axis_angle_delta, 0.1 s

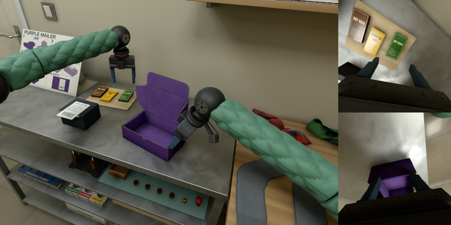R 763 -3 75, 10 41 -91, -97 23 0, 75. L 1009 361 120, 0 0 -100, 39 -92 0, 83. Base. Camera 242 -136 563, 78 26 -57, 35 -94 5

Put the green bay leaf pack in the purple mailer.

right position: 0.0 0.1 -1.3; rotation: -0.99 0.12 -0.05 0.9; gripper: 7.5
left position: 1.5 0.7 -0.4; rotation: 0.03 -0.08 -1.00 4.6
base: 0.0 0.0 0.0
